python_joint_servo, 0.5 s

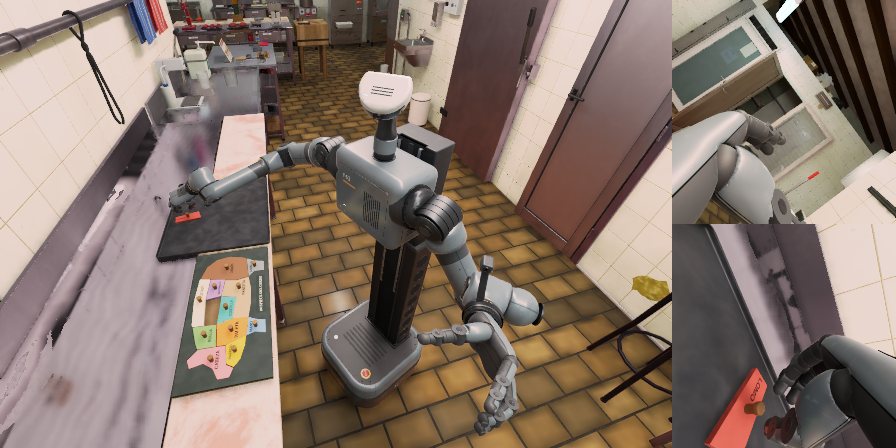R joints -1 68 -6 92 23 -58 25, 532 -649 66, -9 -50 -86, 96 -27 6, 25, tips 17 27 124, 25 67 125, 6 68 125, -13 40 67. L joints -17 24 66 137 -129 43 -93, 396 504 436, 97 -18 17, -16 -98 -12, 96, tips 17 13 122, 29 -106 123, 6 -107 125, -18 -107 121. Torso joints 710. Base. Camera 638 558 874, -45 -60 -66, -80 60 -1
right.servo_j([-0.010, 1.181, -0.106, 1.600, 0.402, -1.011, 0.443])
right.gripper.move(0.025)
right.move_thumb(0.017, 0.027, 0.124)
right.move_index(0.025, 0.067, 0.125)
right.move_middle(0.006, 0.068, 0.125)
right.move_ring(-0.013, 0.040, 0.067)
left.servo_j([-0.289, 0.421, 1.147, 2.392, -2.244, 0.743, -1.621])
left.gripper.move(0.096)
left.move_thumb(0.017, 0.013, 0.122)
left.move_index(0.029, -0.106, 0.123)
left.move_middle(0.006, -0.107, 0.125)
left.move_ring(-0.018, -0.107, 0.121)
torso.move(0.710)
base.move(0.000, 0.000, 0.000)

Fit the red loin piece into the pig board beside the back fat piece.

right.servo_j([-0.003, 1.166, -0.121, 1.580, 0.384, -0.991, 0.446])
right.gripper.move(0.024)
right.move_thumb(0.017, 0.026, 0.124)
right.move_ring(-0.013, 0.040, 0.066)
left.servo_j([-0.288, 0.421, 1.146, 2.392, -2.246, 0.743, -1.620])
